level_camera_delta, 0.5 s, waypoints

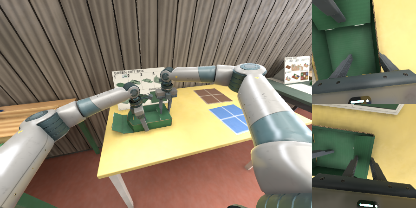R 60 456 563, -2 100 0, 97 2 24, 44. L -69 498 482, 22 97 5, 25 0 -97, 88. Base. Head -17 35. Camera 515, 0 58 82, 100 0 0

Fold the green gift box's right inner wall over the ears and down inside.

R505522502501500498488 L501510499495500499500 B500500500
